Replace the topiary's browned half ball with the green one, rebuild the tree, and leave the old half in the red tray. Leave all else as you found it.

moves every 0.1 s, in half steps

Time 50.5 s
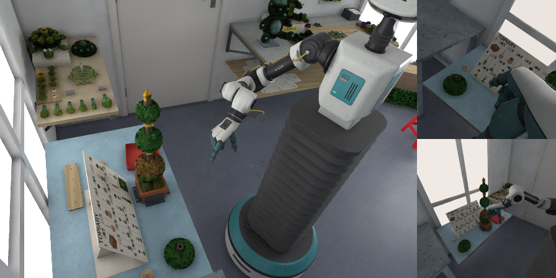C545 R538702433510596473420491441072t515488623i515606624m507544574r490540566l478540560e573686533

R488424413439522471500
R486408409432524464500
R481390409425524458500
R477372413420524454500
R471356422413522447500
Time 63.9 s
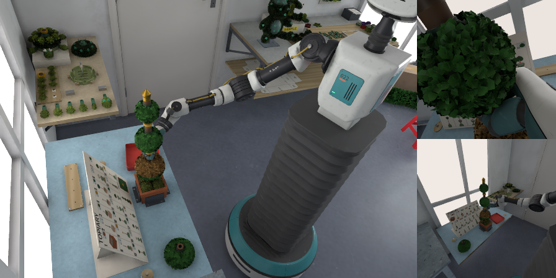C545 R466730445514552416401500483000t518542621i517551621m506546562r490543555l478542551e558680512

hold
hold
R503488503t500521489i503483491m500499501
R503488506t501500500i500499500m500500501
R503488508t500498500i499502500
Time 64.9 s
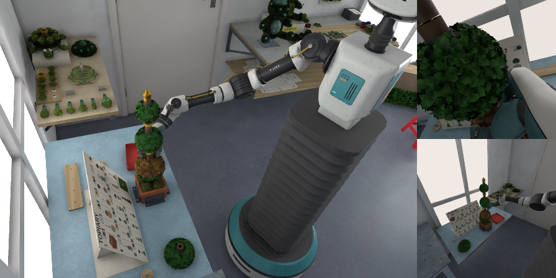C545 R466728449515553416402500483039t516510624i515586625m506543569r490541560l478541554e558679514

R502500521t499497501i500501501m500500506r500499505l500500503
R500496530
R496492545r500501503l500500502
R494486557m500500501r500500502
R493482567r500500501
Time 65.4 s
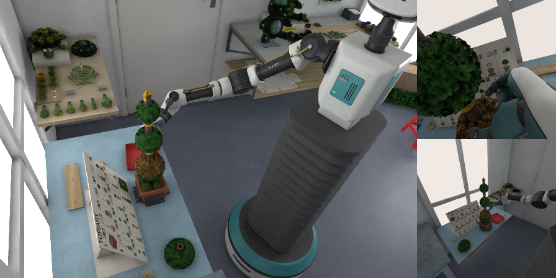C545 R464728457515553416401500483037t516511625i515582626m506544574r490540565l478540558e556677519

R491482565l501500501
R495484555
R497486538l500499501
R502490521
hold
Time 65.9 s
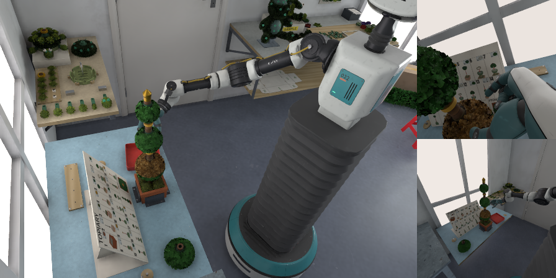C545 R462725470515553416402500483037t515511625i515582626m506544574r490540566l478539560e554673525

hold
R503496497
hold
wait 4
R506494500
hold
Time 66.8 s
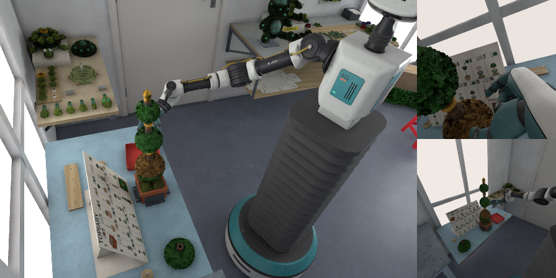C545 R462725469515553416402500483037t515511625i515582626m506544574r490540566l478539560e554673525

R506494500
R504494498
hold
hold
Ri500501500m500500501
Rt500495501i501507501m499501512
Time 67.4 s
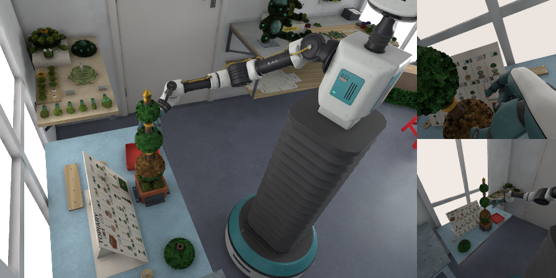C545 R463725469515553416402500483037t515511625i515583626m506544575r490540566l478539560e555673525

Rt500486500i504515500m498513534
Rt500480499i506519499m499544547
Rt500483498i507515498m501557536
Rt500490498m502541514
Ri502503499m502524501
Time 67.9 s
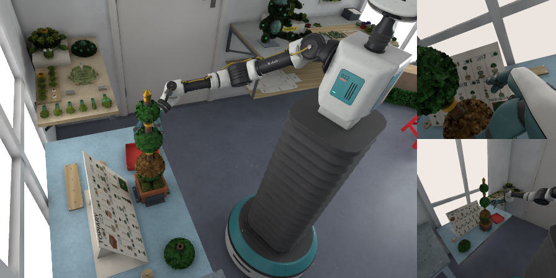C545 R463725469515553416402500483096t515489623i523605624m506598626r490540566l478539560e555673525

hold
hold
R495472506506502500500t500511502i500488501m500489500
R482446513511506497500m500488500
R470418521517510497500t500514501i500489500m500489500
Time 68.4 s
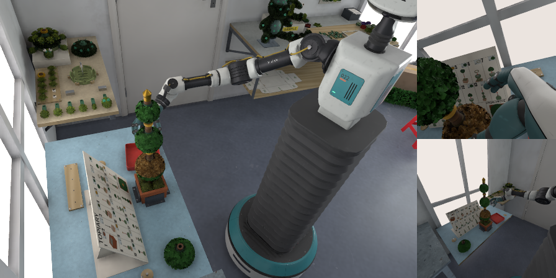C545 R460719471514557419401503485081t515498625i523593626m507595625r490540566l478539560e555672528

R461404524521512495500t500510499i500491499m500488499
R458394524522512496500t500508500i500490500m500488500
R457390523524512495500t500510500i500489500m500488500
R461390521525514496500t500506500i500498500m500498500
R462388517525514496500t501523497i500491499m500492498r500501498l501501498
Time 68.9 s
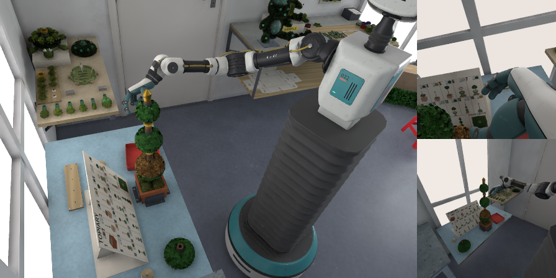C545 R449694478508572431400508497053t515513625i523581626m506581625r490540566l478539560e550664530

R468388514525516496500t500502500i500498500m500497500r500500501l501500500
R472386510527516495500t500504500i500496500m500496500r500500501
R479384502527516495500t499493501i500502500m500501501
R486382492530518495500
R496384480531520496500
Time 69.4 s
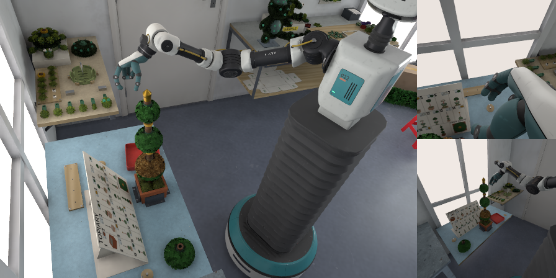C545 R442667480502585448402511514047t515516625i523578625m506578625r490540566l479539560e541655517

R507386469531522496500
R524392457532522494500
R537402445532522494500
R553416431532522494500
R562430421531524496500
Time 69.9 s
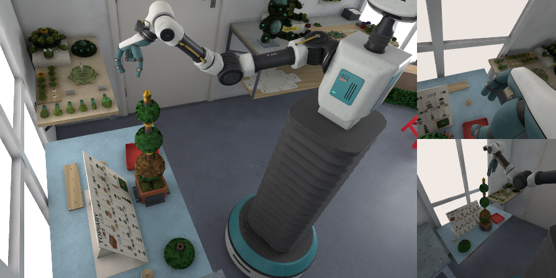C545 R449644468498596472407509536048t515515625i523579625m506578625r490540566l479539560e537644489

R570450415530526495500
R574468414530526495500
R568488421528526493500
R558504434525526493500
R541516456520522494500
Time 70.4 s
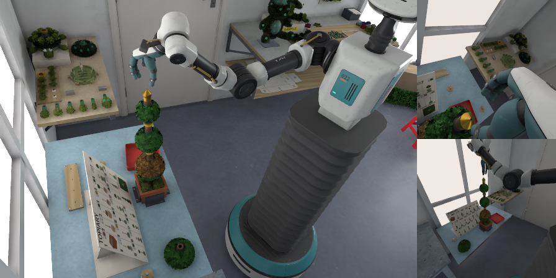C545 R464639451499600495419502558048t515515625i523579625m506578625r490540566l479539560e544639464

R522518476514516497500
R510512493
hold
hold
hold
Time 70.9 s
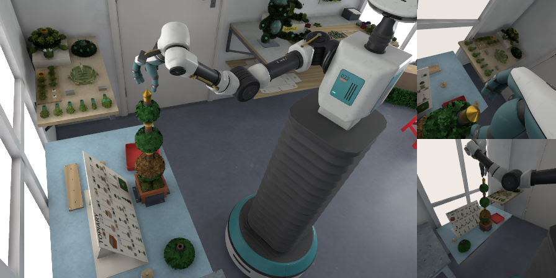C545 R466642449500600499422500562048t515515625i523579625m506578625r490540566l479539560e546639460

hold
R504514498501500499500t500513500i500488500m500488500
R503532500
R503546500t500513500i500488500m500488500
R503546500t500505498i500498499m500498499
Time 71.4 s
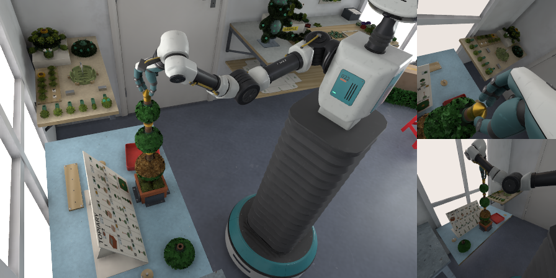C545 R466649449500600500422500562022t515529625i523566625m506565625r490540566l479539560e547643460

R503536500t501515495i499493498m499493497r500500498l500501498
R504536498t501511497i500496499m500496499r500500497l500500497
R501524499500498500500r500500497
R501520499501496499500t501511498i499494499m500494499r500500497l500500498
R501510499501494499500t501512497i499493499m500493498r500501498
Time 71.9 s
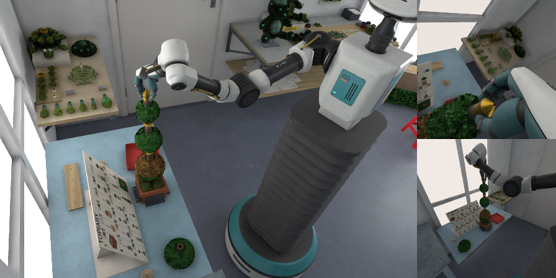C545 R465654449500600500421500561019t515531624i524565625m506565625r490540562l479539556e548647462

R503500500500494500500t501511497i499494499m500494498l500501499
R506500500500490500500t502513496m500494498r500501499l500501499
R504500501500480500500t502515496i499494498m500493498
R503500500500458500500i499493498r500500499l500500499
R503500500500434500500t500516495i499492497m499492497
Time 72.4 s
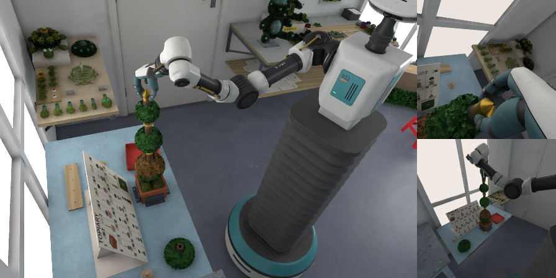C545 R466654449500600500410500544018t516531624i524564625m506564625r490541561l478540555e548651464

R503500500500414500500t500518494r499500499
R503500500500402500500
R503500500500396500500t500520494i498491498m500492497r500501498l500501499
R503500500500394500500
R504498498500394500500t500521492i498489497m500491496
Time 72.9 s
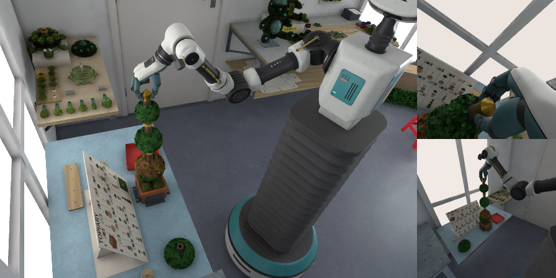C545 R466654449500600501407500463017t516532624i523564625m505563624r490542559l478541554e544657479

R504500498500396500500t500522491m500490496l501500499
R504500498499396499500t500523491i499488496r500500499
R504500498499396499500
R503498500499398499500t500525491i498487496m500488496l500500499
R503498500500406500500t500526490m500488495r500501499
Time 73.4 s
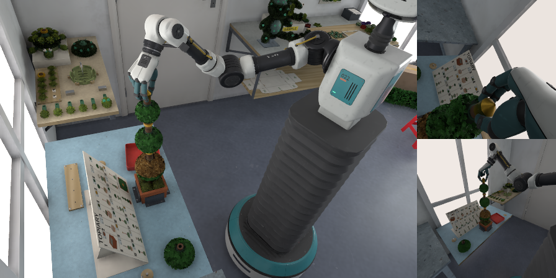C545 R466654449500600501460501408017t516532624i524564625m505563624r490542558l479541553e537647489

R506498497499434501500t501527489i498486496m500487495l500501499
R506500497497468500500i498486495r499501499l500501499
Rt501526490m500488495r499501499
Rt500525490i498488496m500489495l500500499
Rt500524491i498489496m500489496r500500499
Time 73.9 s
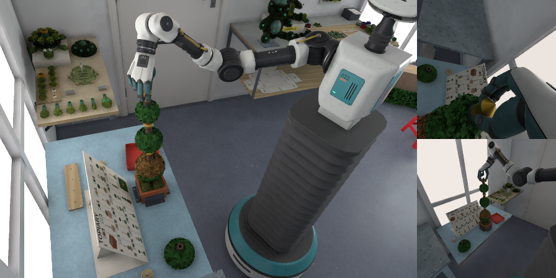C545 R466654449500600499489499401017t515532624i524563625m506563624r490543557l478542551e535639488

R503496500m500490496
hold
hold
hold
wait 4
R504498498500508500500t500519493i499491497m500491496
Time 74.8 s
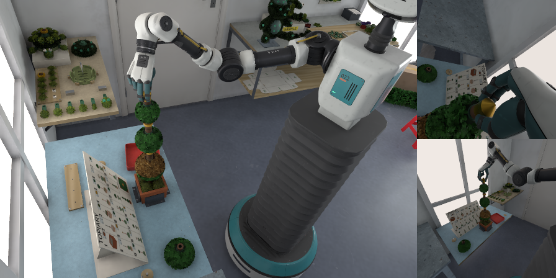C545 R465653449500600499488499401017t515532624i523564625m506563625r490543556l478542551e535639488

R504500498501518501500t500507498i500496499m500497499
R504500498503544500500t500499500i500501500m500501500
R504500498501570499500t501497500i500503500m500503500
R504500498500594500500t501497500i499504500m500503500
R504498498500610500500
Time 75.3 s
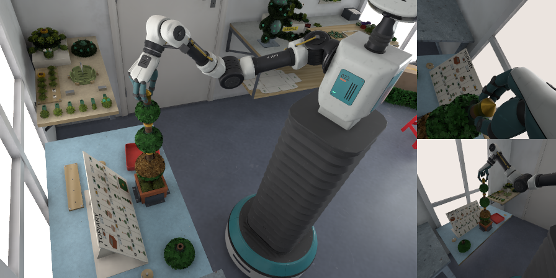C545 R465654449501600500447501415024t515528624i523567625m506566625r490543556l478542551e538650490

R504496498499620501500i500501500
R504494498501622501500i500499500
R504496498501624501500
R504494498501624501500t500499500r500499502l500499501
R506496500501624501500m500501500r500500503
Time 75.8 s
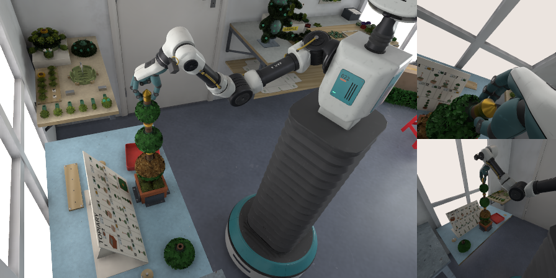C545 R465654449500600499400500492025t515527624i523567625m506567625r490543556l478542551e546657473

R504494501503620500500t500499500i500501500r500500503l501497503
R504494501503610500500t500499500r500499504l501499505
R503494500501596501500i501502501r500500504
R504494501501580501500r500497504l500500502
R504494501501548501500r500498504l500500502
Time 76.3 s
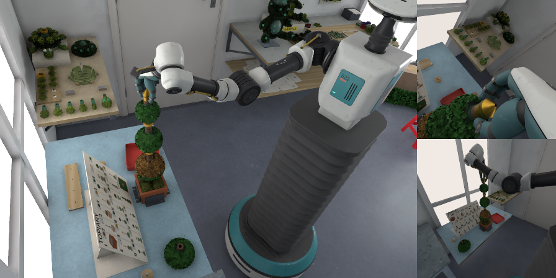C545 R465654449500600500438500579028t515525624i524569625m506568625r490541563l478540556e547641459

Rm501501501r500499503
Rl501500502
hold
Rl501500501
Rl500500501
hold
R503498500
hold
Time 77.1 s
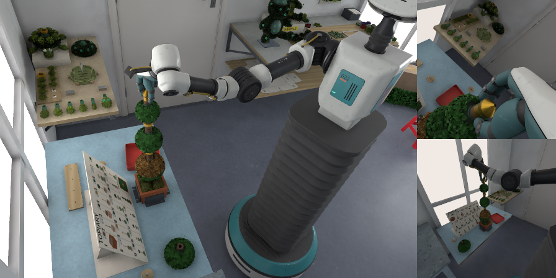C545 R466654449500600500445500583029t515525624i524569626m507569626r490540566l478539559e547639458

hold
hold
Rt500503501i500494500m500494500
R504496501500498500500
R504496501500490500500t500504500i500494499m500494499
R506496500500480500500t500506499i499497499
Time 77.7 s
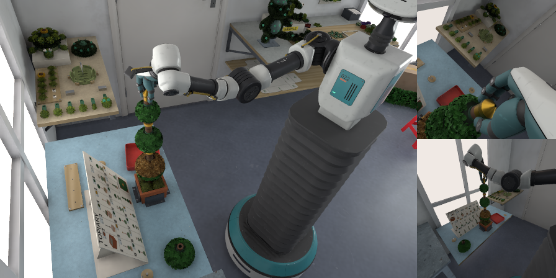C545 R465654449500600500441500581021t515527625i524563625m507564626r490540566l478539559e547639458

R504496498500458500500t502518494i498492497m499492496r500500498l501500498
R503496500500432500500t503529489i498486495m499487494r500500497
R504496501500406500500t502528489i498486495m499487494r500500497l501500497
R504494501500390500500i498485495m500487495r500500497
R504494501500382500500t501526490r500500497l501500498
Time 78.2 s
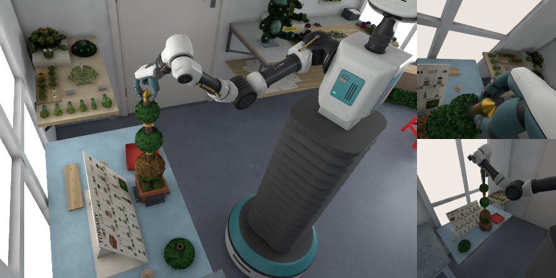C545 R466654449500600500403500524017t516531624i524563625m506563625r490540562l479539556e547654467

R503494500500378500500t500524491i498486496r500500497l500500498
R503494500500378500500t500522492i498488496m499489495r500500497l500500498
R503496500499378501500t499519493i498490497m499491496l500500498
R504496498499376499500t499516495i498492497m499493497r500501497l500501498
R506496500499380499500t499514496i498493498m500494498
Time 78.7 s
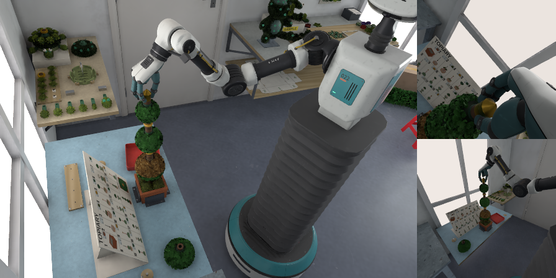C545 R466654449500600501431501428018t516530624i524562625m506563625r490541558l479540553e541655487

R503496500499392499500t499513496l500501499
R503494500499404499500t499514496r500501499l500501499
R503496500499420499500t499515495
R506496500497452500500t499516495i499491497m500493497r499501499l500501499
Rr499501499
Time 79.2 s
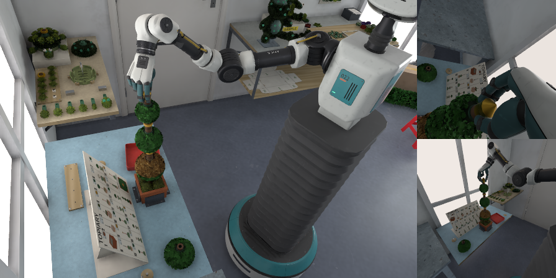C545 R465654449500600500488500401018t516530624i524562625m506563625r490542556l478542551e536640487

hold
Rt499517495m500492497r500501499
hold
Rr500501500
hold
R506494500
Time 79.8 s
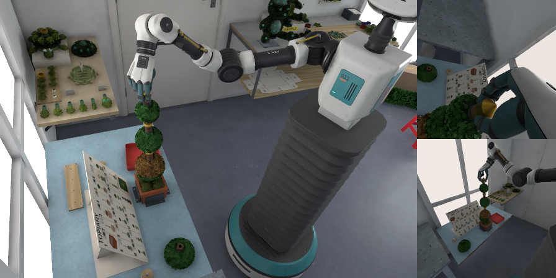C545 R465654449500600500488500401018t515530624i524562625m507563625r490543556l478542551e536640488

hold
hold
R504494501500506500500t500511497i499495499m500495498
R504494501500518500500t500503500i500499500m500499500
R504494501500544500500t500499500i500501500m500501500
R506496500500570500500t500497500i500503500m500503500
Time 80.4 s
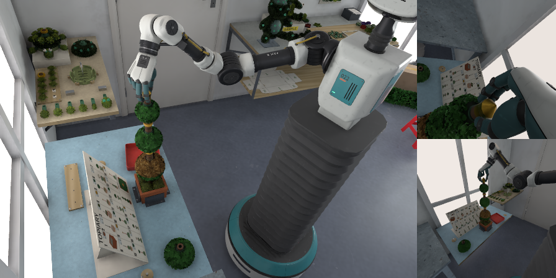C545 R465654449500600500469500405022t514527625i525563625m507565626r490543556l478542551e536644489

R506496500500596500500t501497500i500504500m500504500
R504496498500610500500
R504498498500618500500t500499500i500503500m500502500r500499502l500499501
R503498497500622500500r500497503l500498504
R504498498501622499500i499501500r500497504l501497504
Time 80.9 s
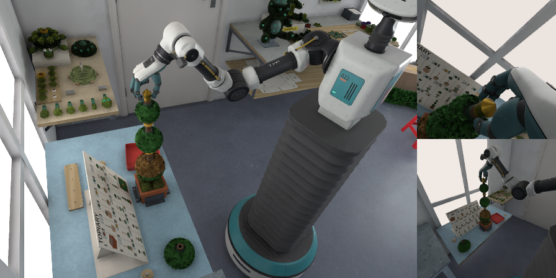C545 R466654449500600499404500471028t515525624i525568625m507568626r490541558l478540553e543657482

R504496498503622500500i499501500r500499506l501499505
R504496498503622500500
R504496498503620500500r500499503l501500503
R504496501503608500500r500500502
R504496501503598500500r500500502l500500502
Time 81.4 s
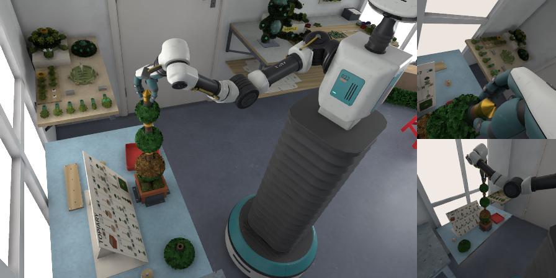C545 R466654449500600499418500558028t515525624i524569625m507568626r490540564l479539558e548649463

R504496501503580500500
R506494500500546500500r500500501l500500501
R506496500500518500500r500500501
hold
hold
Rt500503500i500497500m499497500
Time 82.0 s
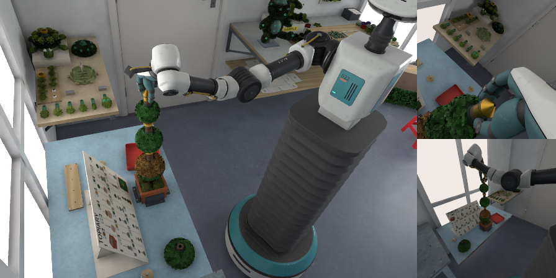C545 R466654449500600500445500583028t515525624i524569625m507568626r490540566l478539560e547639458

R504496498500496500500t500505500i500495500m499494500
R504496498500490500500t500505500i500495500
R503496500500480500500t500504499i500498499m500498499
R503496500500458500500t501516495i499493498m500493497r500500498l501500498
R504496501500432500500t503527490i498487496m500488494r500500497
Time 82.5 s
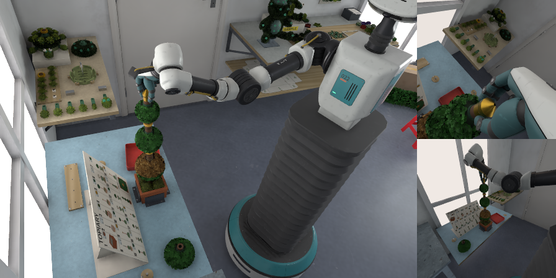C545 R466654449500600500433500574019t515530624i524565625m506564625r490540566l479539559e547643459

R504496501499408501500t503530488i498485495m499486493r500500497l501500497
R503494503499390501500i498484495m499485494r500500497
R503494500500380500500t502528489i498485495m500486494r500500497l501500497
R503494500500378500500t502527489i498486495r500500497
R503496500500376500500t502524491i498488496m500489495r500500497l500500498
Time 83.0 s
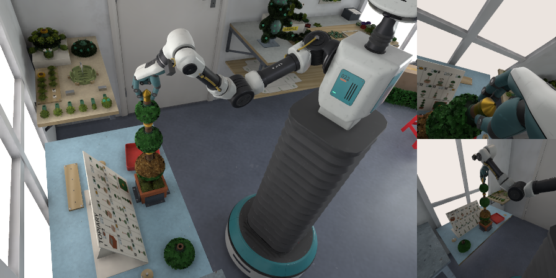C545 R466654449500600500400500493017t516531624i524563625m506563625r490540561l479539555e546657475

R503496500500378500500t501521493i498490497m500491496r500501497l500500498
R504496498500378500500t501518494i498491498m500492497l500501498
R504494498499380499500t501517495i498492498m500493497r500501498l500501498
R504496498497390497500t500515495
R503496500496404499500t500514496i499493498m500494498r500501499l500501499
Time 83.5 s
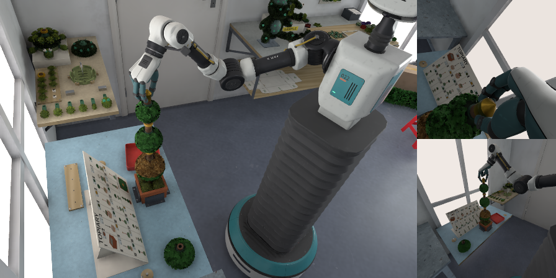C545 R466654449500600501454501411018t515530624i524564625m506563625r490541557l479540552e538649489

R504496501497422500500t500513496i499494498
R506496500499452501500t500514496i499493498r499501499l500501499
Rr499501499l500501499
Rt501515496m499493497
Rr500501499
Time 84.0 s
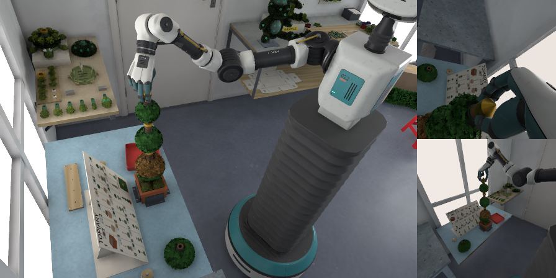C545 R466654449500600500489500401018t515530624i524564625m506563625r490542556l478542551e536640488

Rt501513496i499494498m500494497
R503496500500506500500t500506498i499497499m500497499
R503496500500514500500t500499500i500501500m500501500r500499500
R504496501500536500500t500498500i500503500m500503500
R506496500500562500500t501496500i500505500m500505500
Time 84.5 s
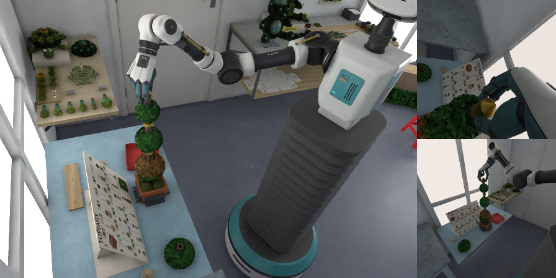C545 R465654449500600500473500404023t514528624i524566625m506565625r490542556l478542551e536643489

R506496500500588500500
R504496498500608500500
R504496498500618500500t500499500r500500503l501498502
R504496498500620500500r500499503l501498505
R504496498500622500500r500499507l500499504
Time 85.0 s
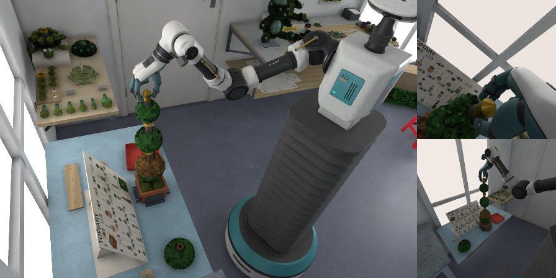C545 R466654449500600499406500465029t515525624i524569625m506569625r490541559l479540554e543657483

R504496498501622501500l500499502
R503496500503622500500r500500503l500499504
R503496500501622499500r500500502l501499504
R504496498501612499500r500500502
R506496500503600500500r500500502
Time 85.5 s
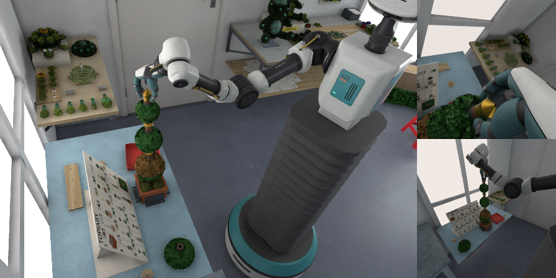C545 R466654449500600499420501561029t515525624i524569625m506569625r490540565l479539559e548650463

R504496501503586500500r500500502l500500501
R504494501503558500500
hold
R506496500500506500500
hold
hold
